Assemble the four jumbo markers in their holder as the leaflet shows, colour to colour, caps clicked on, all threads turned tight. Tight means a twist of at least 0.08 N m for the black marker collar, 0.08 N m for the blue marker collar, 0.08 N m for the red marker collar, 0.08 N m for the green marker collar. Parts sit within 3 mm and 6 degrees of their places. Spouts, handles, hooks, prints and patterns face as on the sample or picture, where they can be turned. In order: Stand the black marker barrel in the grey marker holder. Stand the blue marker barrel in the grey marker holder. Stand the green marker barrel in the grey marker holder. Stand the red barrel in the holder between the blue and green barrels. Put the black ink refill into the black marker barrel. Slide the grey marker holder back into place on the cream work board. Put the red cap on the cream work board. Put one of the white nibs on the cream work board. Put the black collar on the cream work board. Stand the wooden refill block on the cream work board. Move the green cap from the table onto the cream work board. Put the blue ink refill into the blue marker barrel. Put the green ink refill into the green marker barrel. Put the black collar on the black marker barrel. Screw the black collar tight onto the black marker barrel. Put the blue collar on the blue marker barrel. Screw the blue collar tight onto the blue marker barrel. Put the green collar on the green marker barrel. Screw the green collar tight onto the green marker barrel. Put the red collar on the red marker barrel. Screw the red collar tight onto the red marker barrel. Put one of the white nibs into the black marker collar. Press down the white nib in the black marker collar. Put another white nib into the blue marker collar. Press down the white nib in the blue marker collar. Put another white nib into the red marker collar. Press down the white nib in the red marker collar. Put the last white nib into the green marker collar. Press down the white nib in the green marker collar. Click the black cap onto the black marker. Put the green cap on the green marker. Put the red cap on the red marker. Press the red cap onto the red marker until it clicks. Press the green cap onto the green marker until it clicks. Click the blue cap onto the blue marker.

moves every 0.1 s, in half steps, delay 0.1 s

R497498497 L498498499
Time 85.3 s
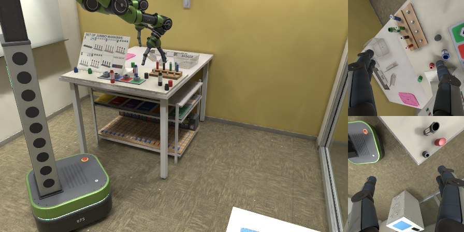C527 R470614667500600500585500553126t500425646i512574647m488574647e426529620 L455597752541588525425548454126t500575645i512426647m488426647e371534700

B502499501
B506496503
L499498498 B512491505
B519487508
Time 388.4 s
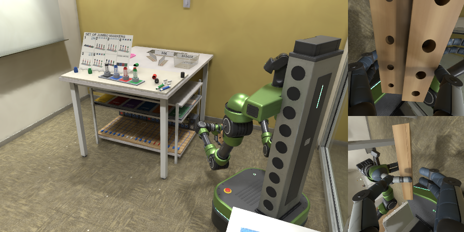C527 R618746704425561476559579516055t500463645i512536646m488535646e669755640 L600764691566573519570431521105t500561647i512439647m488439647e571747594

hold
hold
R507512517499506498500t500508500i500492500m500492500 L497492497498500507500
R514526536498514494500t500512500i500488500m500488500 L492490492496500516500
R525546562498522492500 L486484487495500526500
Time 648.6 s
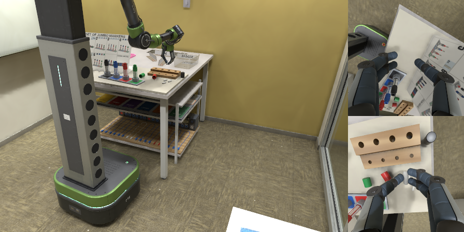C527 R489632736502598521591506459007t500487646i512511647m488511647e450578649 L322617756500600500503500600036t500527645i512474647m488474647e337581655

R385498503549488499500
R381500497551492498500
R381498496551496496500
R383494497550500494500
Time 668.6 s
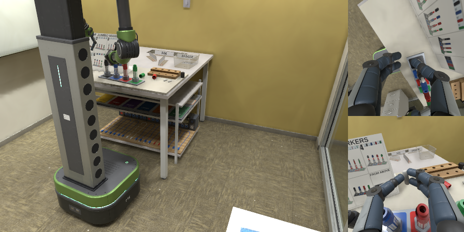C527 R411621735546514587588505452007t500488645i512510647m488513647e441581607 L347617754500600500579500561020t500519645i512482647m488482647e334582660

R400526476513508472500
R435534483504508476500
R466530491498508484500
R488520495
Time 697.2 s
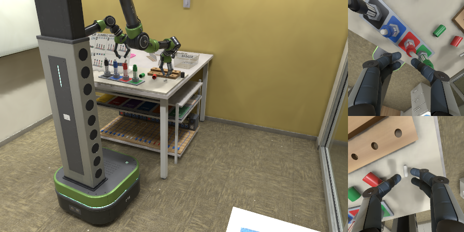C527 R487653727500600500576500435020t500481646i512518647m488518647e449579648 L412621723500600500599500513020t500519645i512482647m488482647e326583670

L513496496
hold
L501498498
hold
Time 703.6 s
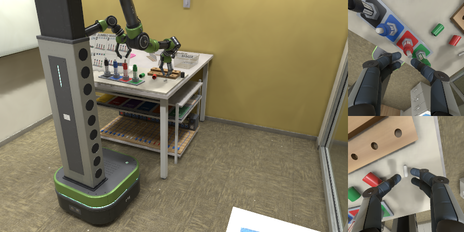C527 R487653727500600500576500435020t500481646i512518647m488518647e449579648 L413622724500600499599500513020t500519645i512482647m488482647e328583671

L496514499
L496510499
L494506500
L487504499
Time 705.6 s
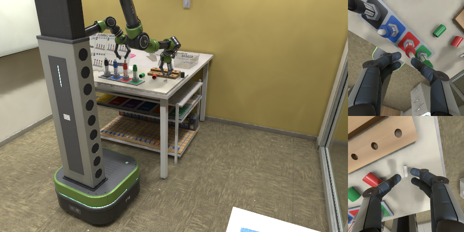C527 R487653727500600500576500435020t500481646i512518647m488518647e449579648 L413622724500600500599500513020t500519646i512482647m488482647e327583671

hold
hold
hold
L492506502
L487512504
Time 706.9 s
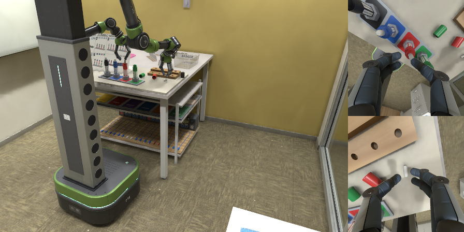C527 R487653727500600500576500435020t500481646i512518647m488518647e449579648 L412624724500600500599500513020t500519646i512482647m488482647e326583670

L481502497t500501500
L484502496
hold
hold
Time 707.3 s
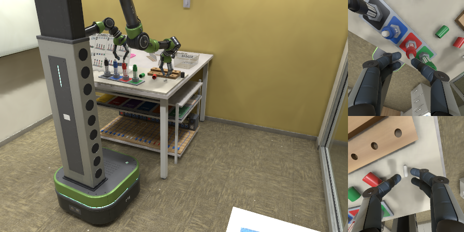C527 R487653727500600500576500435020t500481646i512518647m488518647e449579648 L409624724501600500599499513021t500520646i512482647m488482647e325583669

L499502498
L504502499t500499500
L510502499
L513502501t500499500
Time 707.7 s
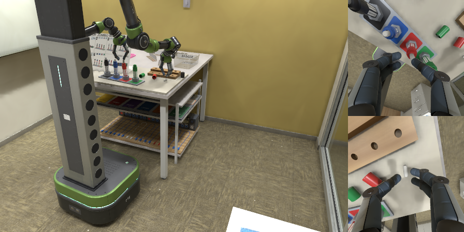C527 R487653727500600500576500435020t500481646i512518647m488518647e449579648 L409624724500600500599500513021t500520646i512482647m488482647e325583669

L510496499
L508488498
L513480496
L521476494
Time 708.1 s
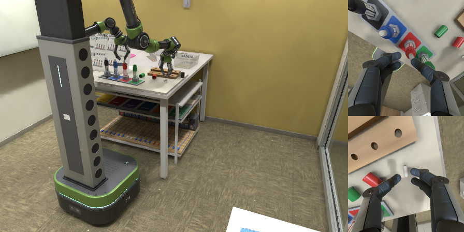C527 R487653727500600500576500435020t500481646i512518647m488518647e449579648 L411624724500600500599500513020t500519645i512482647m488482647e326583670

L519482495
hold
hold
hold
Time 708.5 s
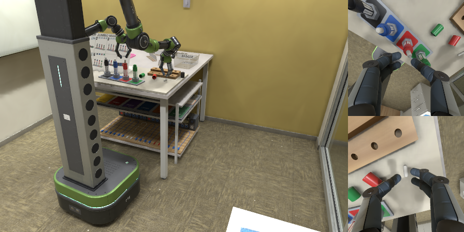C527 R487653727500600500576500435020t500481646i512518647m488518647e449579648 L414621723500600500599500513020t500519646i512482647m488482647e328583672

L499498498
hold
L496502501
L487508504
L483514505
L486518502
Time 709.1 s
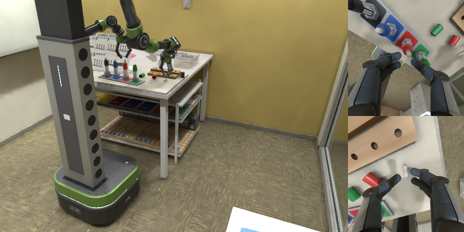C527 R487653727500600500576500435020t500481646i512518647m488518647e449579648 L414621723500600500599500513020t500519646i512482647m488482647e328583672

L492516500
L496514499
L496508499
L491504498
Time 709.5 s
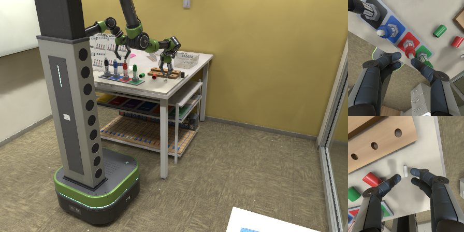C527 R487653727500600500576500435020t500481646i512518647m488518647e449579648 L412624724500600500599500513020t500519646i512482647m488482647e327583671

L487500497
L482500497
L481500497
L482502497
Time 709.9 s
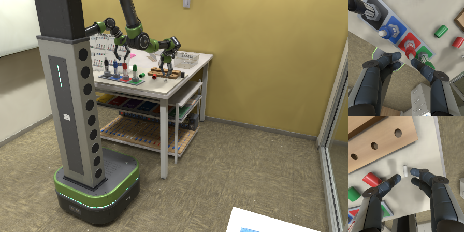C527 R487653727500600500576500435020t500481646i512518647m488518647e449579648 L411624724500600500599500513020t500519645i512482647m488482647e326583670

Lt500501500
L493502496
L497502497
L501502498
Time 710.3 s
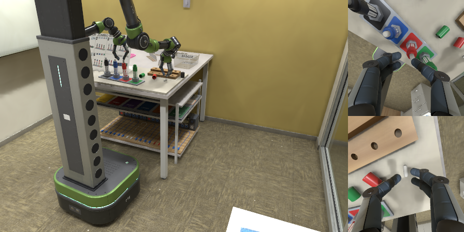C527 R487653727500600500576500435020t500481646i512518647m488518647e449579648 L409624724500600500599500513021t500520645i512482647m488482647e324583668

L508502500t500499500
L512502499
L514498498
L508492498
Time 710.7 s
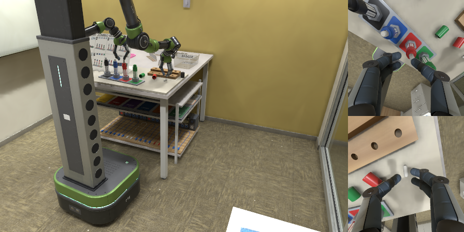C527 R487653727500600500576500435020t500481646i512518647m488518647e449579648 L410624724500600500599500513020t500519645i512482647m488482647e325583669

L510484497
L518476497
L522478496
L517484495
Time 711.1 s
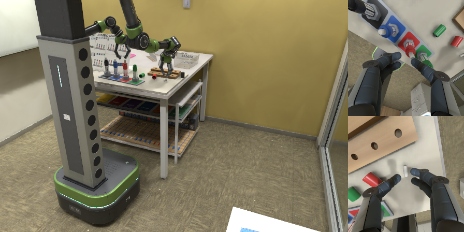C527 R487653727500600500576500435020t500481646i512518647m488518647e449579648 L413622724500600500599500513020t500519645i512482647m488482647e327583671

hold
hold
hold
hold
L488510501
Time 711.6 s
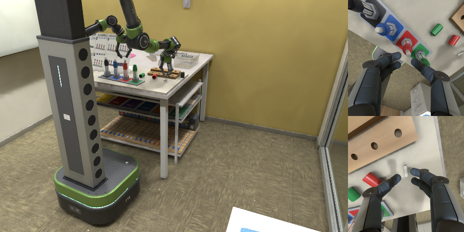C527 R487653727500600500576500435020t500481646i512518647m488518647e449579648 L414620723500600500599500513020t500519645i512482647m488482647e328583672

L480518501
L480522501
L485518500
L492514500
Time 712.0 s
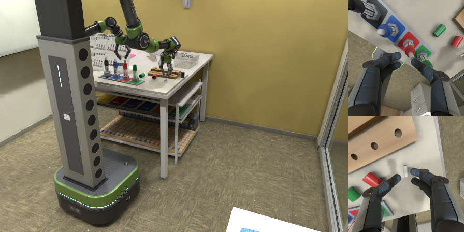C527 R487653727500600500576500435020t500481646i512518647m488518647e449579648 L412623724500600500599500513020t500519645i512482647m488482647e327583671

L494510500
L492510500
L491512498500500500500
L491520498
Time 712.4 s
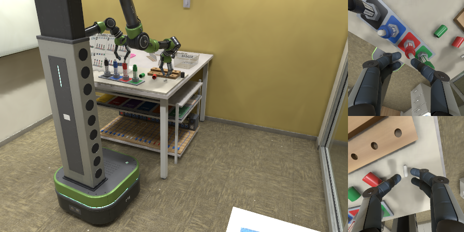C527 R487653726500600500576500435020t500481646i512518647m488518647e449579648 L411624724501600500599499513020t500519645i512482647m488482647e326583670

L491528496t500501501
L491534496
L488538495t500503502
hold
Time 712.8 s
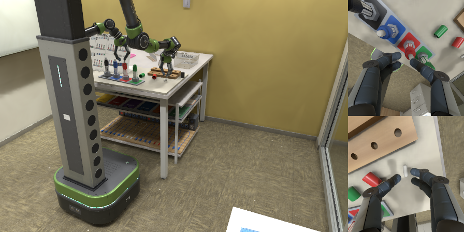C527 R487653726500600500576500435020t500481646i512518647m488518647e449579648 L411626724502600501599498513017t500516644i512482647m488482647e325583669

Lt500505503
L491524496t500506504
L491514496
L493504498t500507505
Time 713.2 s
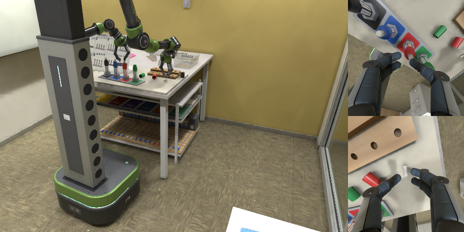C527 R487653726500600500576500435020t500481646i512518647m488518647e449579648 L411626724503600501599497513017t500516644i512482647m488482647e325583669

L493492498t500507504
L495482497
L497472497
L499472498t500499500
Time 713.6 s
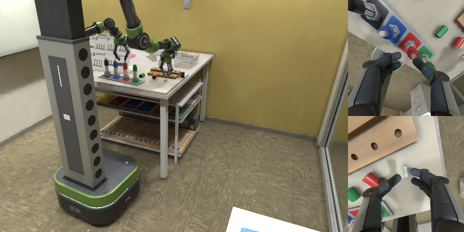C527 R487653727500600500576500435020t500481646i512518647m488518647e449579648 L410624724501600500599499513024t500523648i512482647m488482647e325583669

Lt500496498
hold
Lt500497498
hold
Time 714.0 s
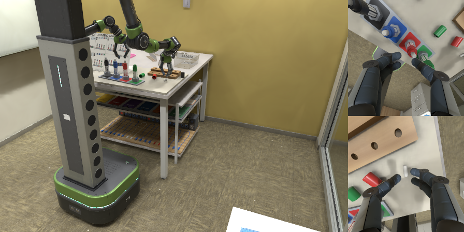C527 R487653726500600500576500435020t500481646i512518647m488518647e449579648 L411621724500600500599500513021t500520646i512482647m488482647e326583670

hold
L500508500
L502518501
L502522501
L502522501
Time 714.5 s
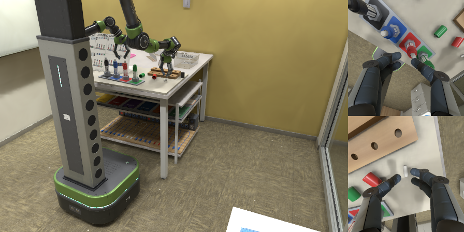C527 R487653727500600500576500435020t500481646i512518647m488518647e449579648 L411623724500600500599500513020t500519646i512482647m488482647e326583670

L500518500
L498516499
L495512495
L493512491
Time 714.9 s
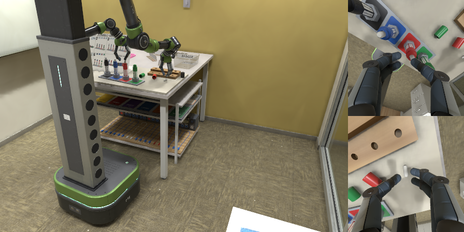C527 R487653727500600500576500435020t500481646i512518647m488518647e449579648 L411625724501600500599499513019t500518645i512482647m488482647e326583670

L492516492
L492522492
L490530494
L490536494t500503502
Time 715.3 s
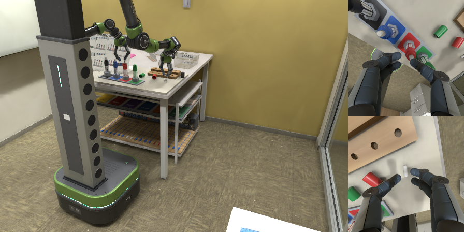C527 R487653726500600500576500435020t500481646i512518647m488518647e449579648 L411626724502600501599498513018t500517644i512482647m488482647e325583669

L488536493t500505503
L488534493t500507504
L490526494t500509505
L491516496t500510506
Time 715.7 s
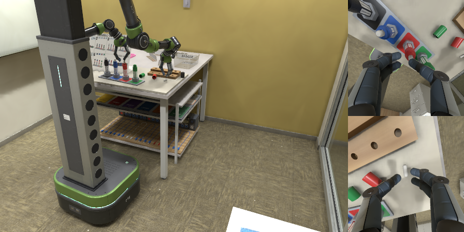C527 R487653726500600500576500435020t500481646i512518647m488518647e449579648 L411626724504600501599496513015t500514642i512482647m488482647e324583669

L493504496t500511506
L495492495t500511505
L495482495t500509504
L497472497
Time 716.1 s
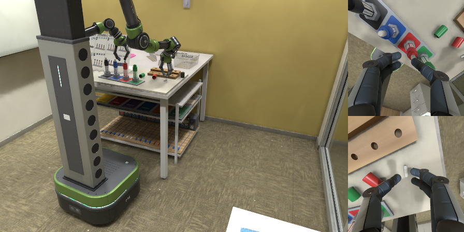C527 R487653727500600500576500435020t500481646i512518647m488518647e449579648 L411625724502600500599498513022t500521647i512482647m488482647e325583669

L499474498t500501500
L499482498t500495498
Lt500494497
hold
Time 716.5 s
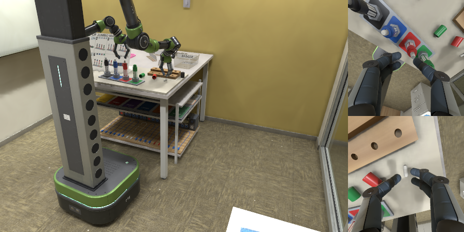C527 R487653726500600500576500435020t500481646i512518647m488518647e449579648 L411622724500600500599500513024t500523647i512482647m488482647e326583670

hold
L498500499
hold
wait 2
L498500499
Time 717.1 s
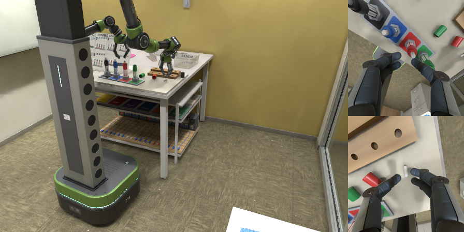C527 R487653727500600500576500435020t500481646i512518647m488518647e449579648 L410621724500600500599500513021t500520646i512482647m488482647e326583670

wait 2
R498520501
R498540501
R498552499
R498550499
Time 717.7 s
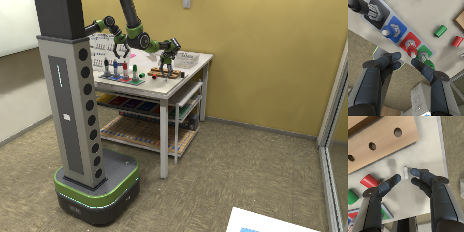C527 R487657727500600500576500435020t500481646i512518647m488518647e450579649 L410622724500600500599500513021t500520646i512482647m488482647e326583670

R499534498
hold
hold
hold
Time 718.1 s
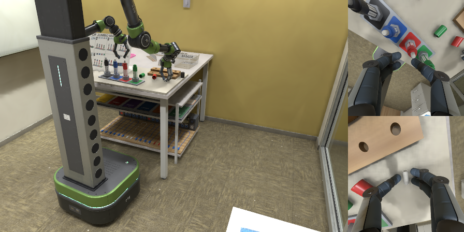C527 R487662727500600500576500435020t500481646i512518647m488518647e451578650 L410622724500600500599500513021t500520646i512482647m488482647e326583670

R498502499
Rm500500499
Rt500505500i500495500m500494500 L496490501
L489472505
Rt500505500i500494500m500495500 L467462517
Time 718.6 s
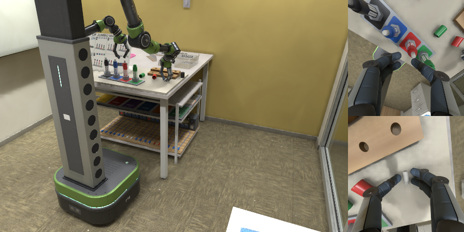C527 R487662727500600500576500435017t500482646i512517647m488516647e451578650 L410621724500600500599500513021t500520646i512482647m488482647e326583670

Rt500506500i500494500m500494500 L435468536
Rt500506500i500494500m500494500 L407482553
Rt500506500i500494500 L392496561
Rt500503499i500498499m500498499 L397504555
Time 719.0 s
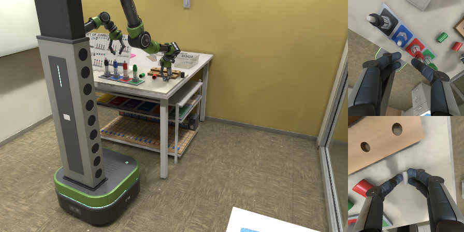C527 R487662727500600501576500435008t500485647i512511647m488510647e451578650 L400616730501600500599499513021t500520646i512482647m488482647e325583667

Rt500506497i500496498m500497498 L415506546
Rt500508496i500495497m500495497 L441506533
hold
R499492496
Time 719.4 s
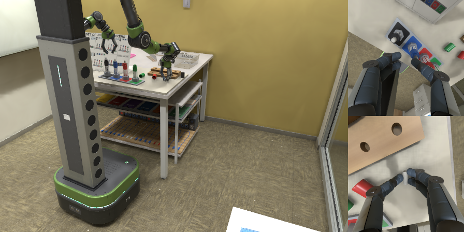C527 R487662727500600500576500435006t500486646i512510647m488510647e451578650 L387617738501600500599499513021t500520646i512482647m488482647e326582664

R497474497498498499500t500507498 L496498499
R490456492503496495500 L498498499
R475446486511494487500
R459450480524494481500
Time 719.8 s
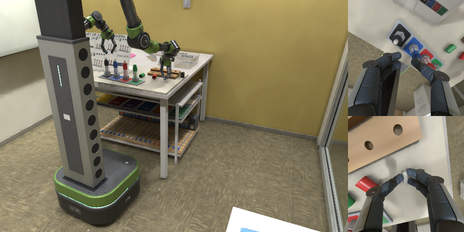C527 R486658727502600501577499436006t500487646i512510647m488510647e450578649 L386617739500600500599500513021t500520646i512482647m488482647e326582663

R448458477533496478500
R445462480541498476500
R444464484545500475500
R445464490545502475500
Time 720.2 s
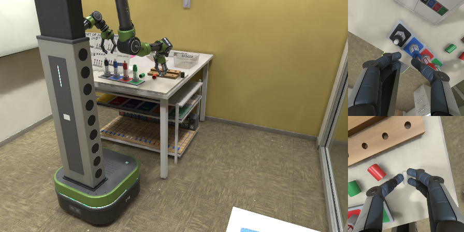C527 R479651724514597519578501438006t500487646i512510647m488510647e438583634 L386617738500600500599500513021t500520646i512482647m488482647e326582663

R444460493545502475500
R445456495545502475500
R445452495544502473500
R446450492544502471500
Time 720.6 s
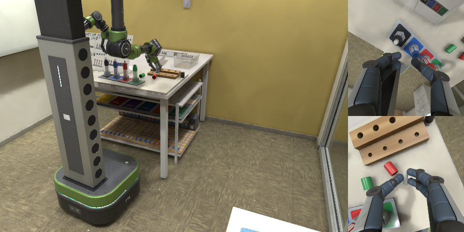C527 R470644724528586542578505438006t500487646i512510647m488510647e427583617 L386617739500600500599500513021t500520646i512482647m488482647e327582664

R445450490542502470500
R447450488541504468500
R448450485539504467500
R448452483539504467500
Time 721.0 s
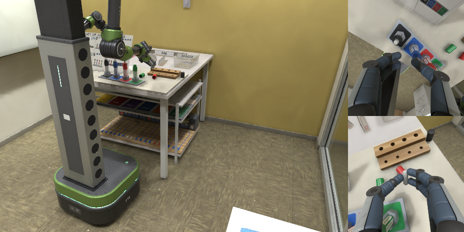C527 R461636723543568559578505438006t500487646i512510647m488510647e423580602 L386617739500600500599500513021t500520646i512482647m488482647e327582664

R447456479538504465500
R444460476537502463500
R443466472535502461500
R440472469533502462500
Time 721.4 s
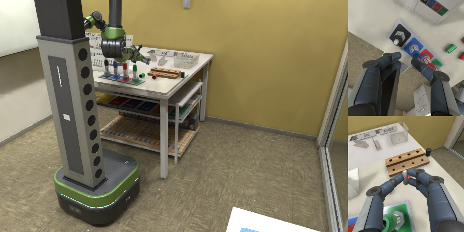C527 R453628721555545570578502437006t500487646i512510647m488510647e427577590 L386617739500600500599500513021t500520646i512482647m488482647e327582664

R435478468533500462500
R428484466533498462500
R424492465533498462500
R427502468528498467500
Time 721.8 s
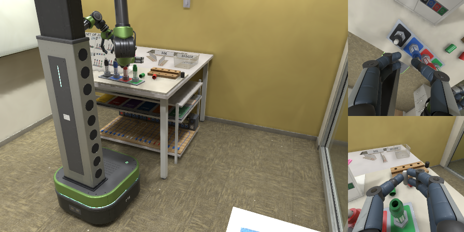C527 R442625716562519576578496437006t500487646i512510647m488510647e440575587 L386617738500600500599500513021t500520646i512482647m488482647e327582664

R439514475520500474500
R458518483512502484500
hold
R490506494
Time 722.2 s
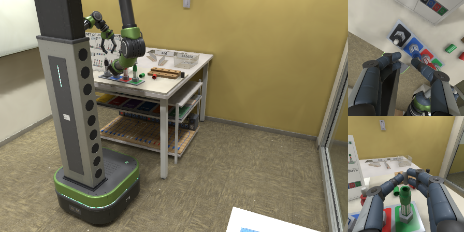C527 R433626712564501577577492437006t500487646i512510647m488510647e449577596 L386617739500600500599500513021t500520646i512482647m488482647e327582664

hold
R498500499
hold
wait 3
L500498500
